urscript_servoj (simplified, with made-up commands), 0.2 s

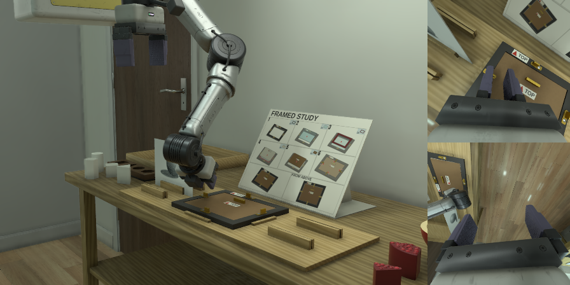R joints 69 26 -77 100 72 -95 -132, 506 -73 1150, 1 3 -100, 39 -92 -2, 94. L joints 48 15 -111 66 64 -100 7, 340 210 827, -36 70 -62, 89 46 0, 23. Torso joints 640. Base. Camera 1354 -549 1140, -78 60 -16, 61 79 0
right: servoj([1.1994, 0.4619, -1.3454, 1.7476, 1.2510, -1.6501, -2.3066])
right: rq_move(0)
left: servoj([0.8336, 0.2658, -1.9404, 1.1569, 1.1116, -1.7482, 0.1234])
left: rq_move(192)
set_torso([0.640])
set_base([0.000, 0.000, 0.0000])

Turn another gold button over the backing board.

left: servoj([0.8847, 0.2039, -2.0949, 1.2132, 0.9674, -1.7225, -0.0083])
set_base([0.000, 0.000, 0.0001])
